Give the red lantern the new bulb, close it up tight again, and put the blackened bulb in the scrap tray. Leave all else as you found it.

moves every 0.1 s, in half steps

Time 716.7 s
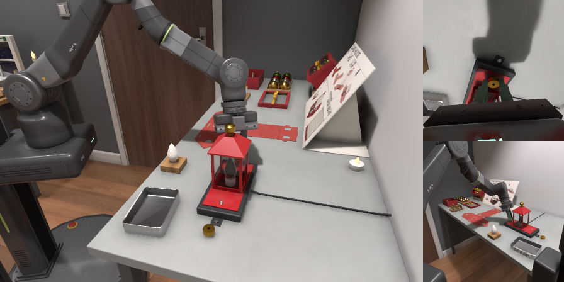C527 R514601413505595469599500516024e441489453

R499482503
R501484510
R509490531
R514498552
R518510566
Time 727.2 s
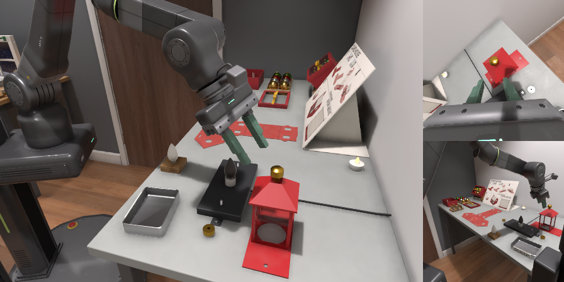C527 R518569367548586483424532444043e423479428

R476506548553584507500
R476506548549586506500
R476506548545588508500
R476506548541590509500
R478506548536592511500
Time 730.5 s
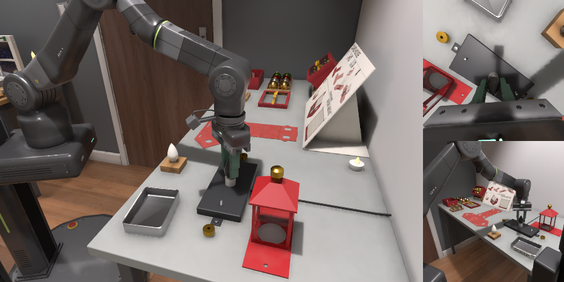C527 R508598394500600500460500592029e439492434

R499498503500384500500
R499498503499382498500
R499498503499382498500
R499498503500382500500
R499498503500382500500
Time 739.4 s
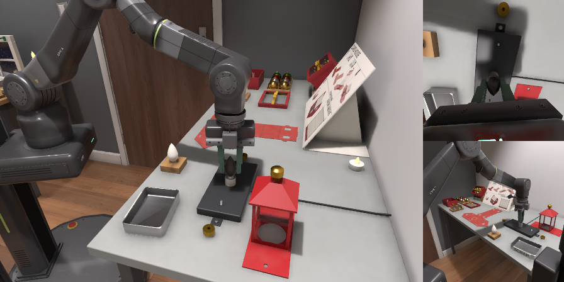C527 R508597394500600500600500502029e438491434

R498498501500384500500
R498498501500386500500
R499498503500400500500
R499498503500422500511
R499498503500456500500
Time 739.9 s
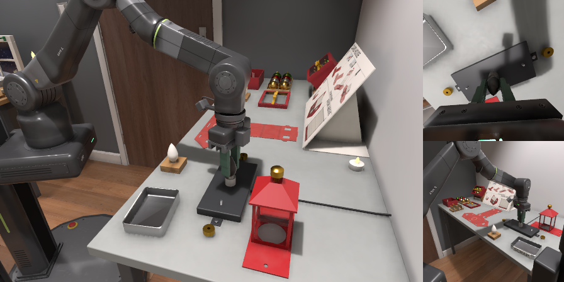C527 R508597394500600500556500583029e438491434

R499498503500484500500
hold
hold
hold
R496498499499532498500
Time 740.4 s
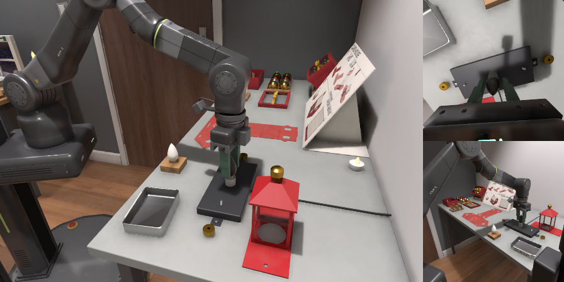C527 R508597394500600500552500585040e438491435

R496498499499566498500
R498496501500592500500
R499496503500608500500
R499498503500616500500
R498498501502618499500
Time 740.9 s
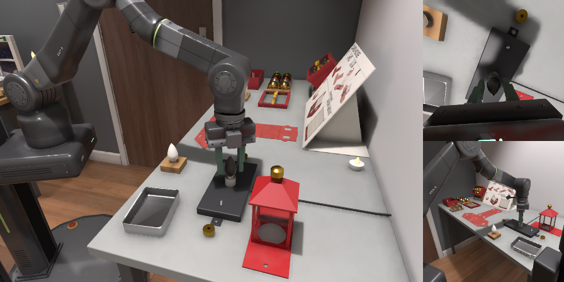C527 R508597394500600500600500507040e438491435

R498498501502618499500
R496498501500618500500
R497498503500618500500
R499498503500616500500
R498498501500616500500
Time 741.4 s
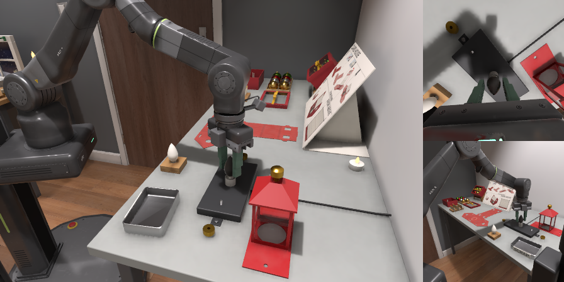C527 R507597394500600500551500414040e438491434

R498498501500618500500
R499498503500618500500
R499498503500618500500
R498498501500618500500
R498498501500618500500
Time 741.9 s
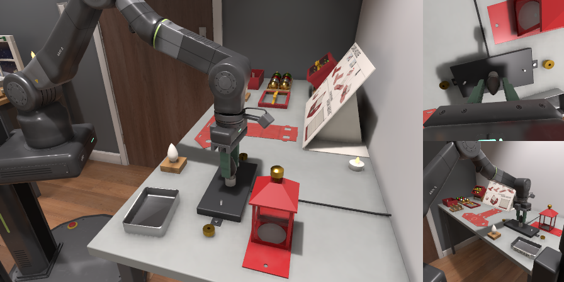C527 R508597394500600500446500416040e438491434

R498498501499618498500
R499498503499616498500
R497498503502616499500
R498498501502618499500
R498498501500618500500
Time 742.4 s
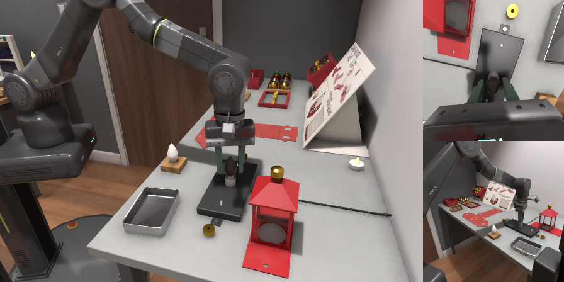C527 R508597393500600500401500511040e438491434

R499498503500618500500
R499498503500618500500
R498498501499618498500
R496498501499616498500
R496498501500614500500
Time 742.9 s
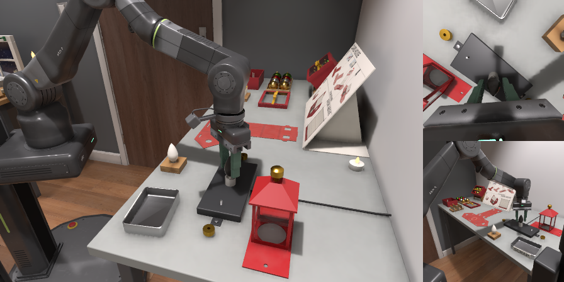C527 R507597394500600500465500594040e438491434

R498498501500600500500
R499498503500578500485
R499496503500544500500
hold
R498498501499502498500
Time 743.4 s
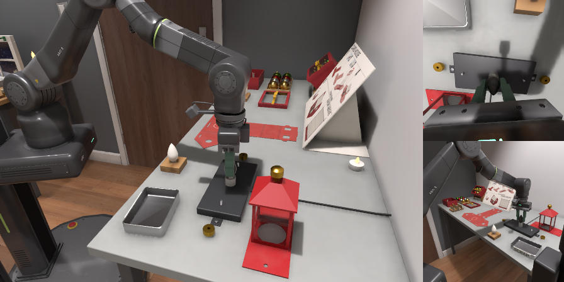C527 R508597394500600500512500599030e438491434

hold
hold
R498500501500496500495
R498500501500476500500
R498500501500452500500
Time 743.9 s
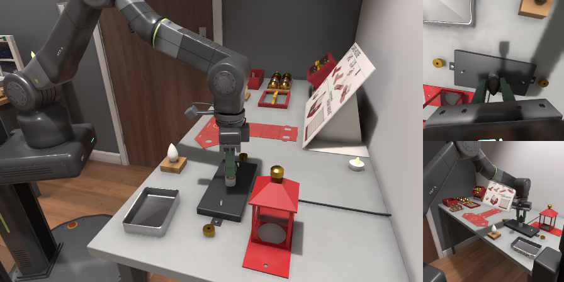C527 R508597394500600500500500600029e438491434

R498498501500424500500
R498498501500400500500
R498498501498390501500
R498498501498390501500
R498498501500388500500
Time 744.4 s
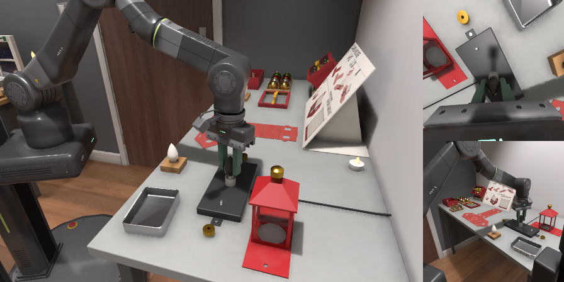C527 R508597394500600500419500558029e438491434

R496498501500388500500
R496498501498390501500
R496498501498390501500
R496498501498388501500
R496498501500388500500
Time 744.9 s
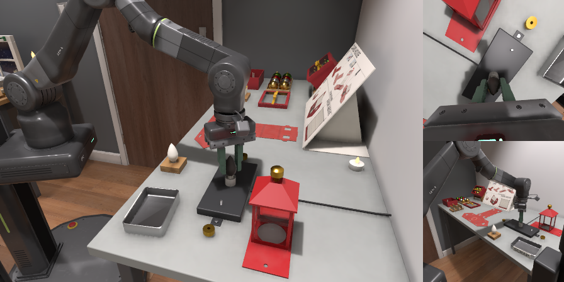C527 R508596394501600500405500468029e438491434

R496498501500390500500
R496498501498390501500
R496498501498388501500
R496498501498388501500
R496498501498390501500
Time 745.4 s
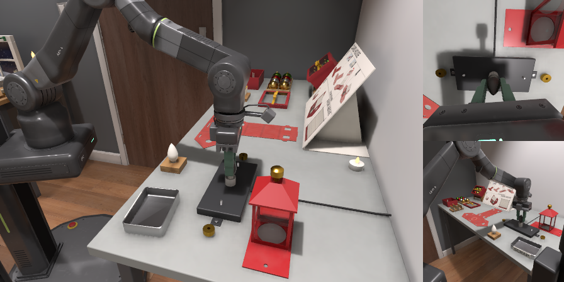C527 R508596394501600500490500400029e438491434

R496498501498390501500
R496498501498388501500
R496498501498388501500
R496496501498390501500
R496494501498394501500
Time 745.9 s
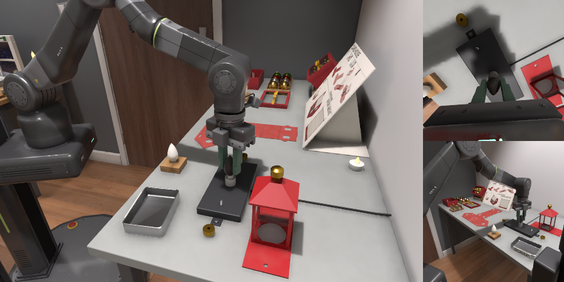C527 R508596394500600500581500441029e438491434

R498494501497412499500
R498494501498436501500
R498494501500466500500
hold
hold
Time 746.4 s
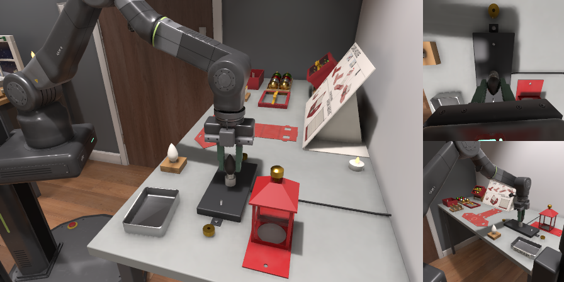C527 R508595394500600500597500477029e438490434

R496496501498500501500
R496494501
R498488501
R496480501500500500500
R489472499504500499500
